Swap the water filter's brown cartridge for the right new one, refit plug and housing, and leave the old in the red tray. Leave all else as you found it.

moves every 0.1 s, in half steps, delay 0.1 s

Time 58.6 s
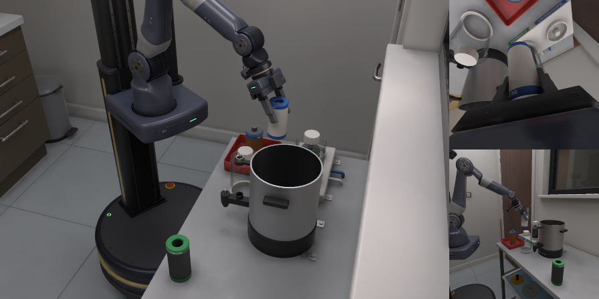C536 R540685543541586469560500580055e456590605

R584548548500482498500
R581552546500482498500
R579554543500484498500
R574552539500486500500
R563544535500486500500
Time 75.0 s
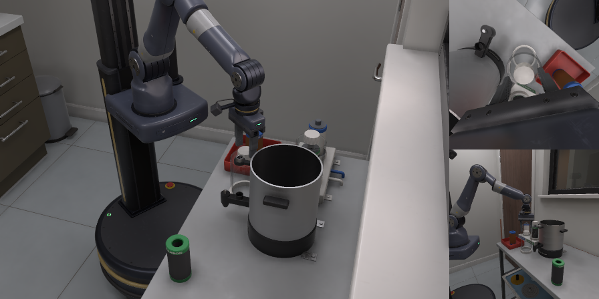C536 R512700524500600500447500585057e465602582

R496508503
hold
R498500500
R500498500500500500476
hold
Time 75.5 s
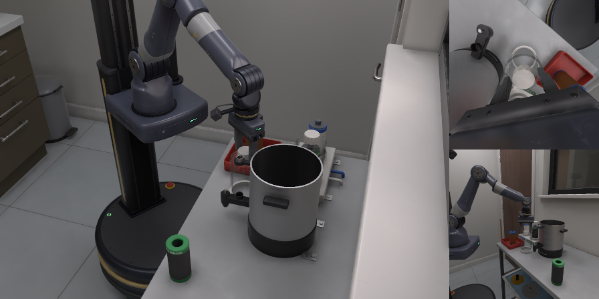C536 R512703524500600500447500585057e466602581

hold
hold
R498500500
hold
hold
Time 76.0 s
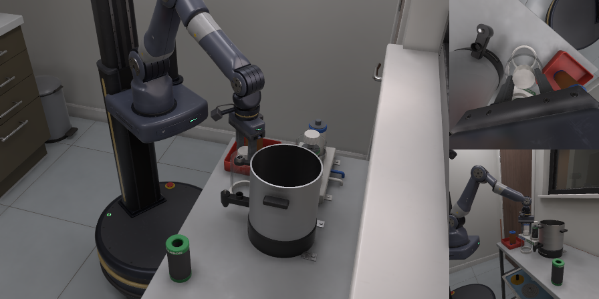C536 R512703524500600500447500585043e466602581

hold
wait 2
R498486500500498500500
R498472502500496500500
R503446506500490500500
R510424512500484498500
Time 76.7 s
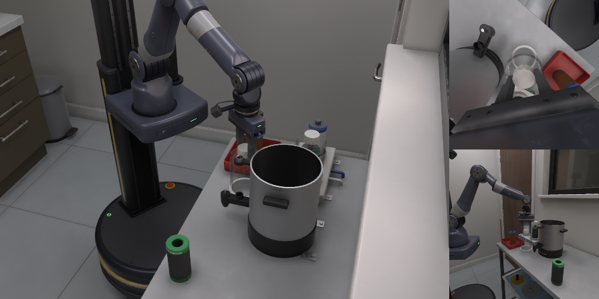C536 R512699524499600500445499584043e465602582

R523416526500476498500
R538418542500470500500
R550426554500466500500
R555432559500464500500
R559438558500464500500
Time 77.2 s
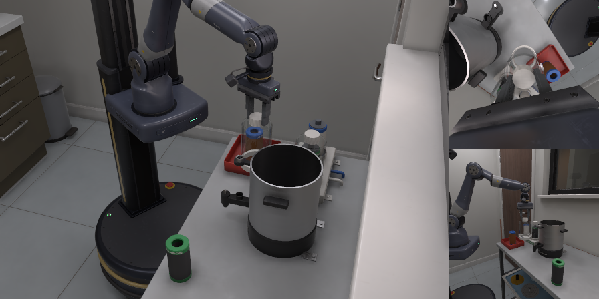C536 R522678534500600500425500566043e464597590

R561442558500466500500
R563444558500466500500
R565446557500464500500
R569450557502464500500
R573454554502464500500
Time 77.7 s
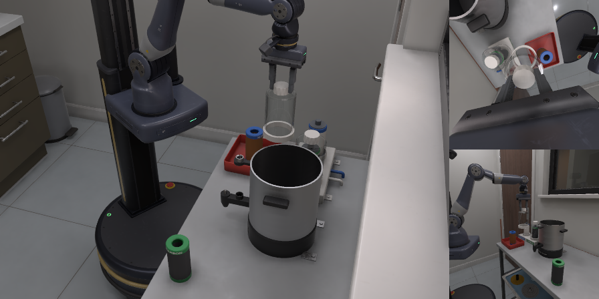C536 R539663550499600500407500538043e469597597

R580462547500466498500
R588474539500466498500
R588492529500470500500
R581512520500472500500
R555540510500476498500
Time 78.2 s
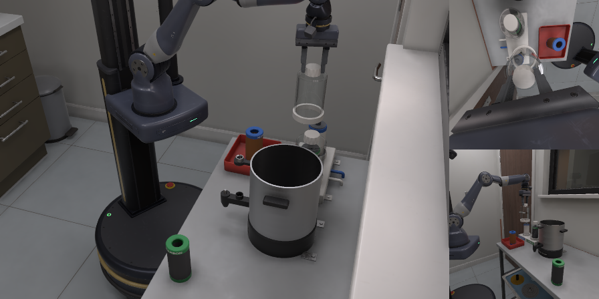C536 R562657561499600500400499508043e485606597

R529566505500480498500
R511578502500484500500
R502582502500486500500
R496582501500486500500
R494574499500488500500
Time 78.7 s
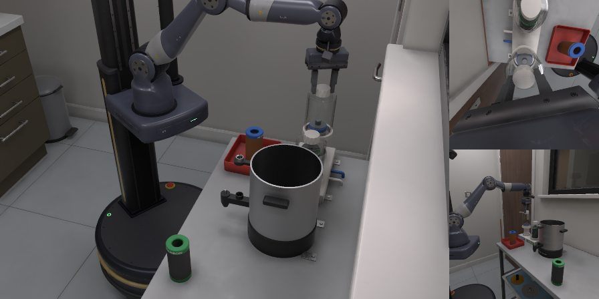C536 R569676562500600500400500491043e492612596

R496554499500490500500
R496532501
R496512501500498498500
R498502500
hold
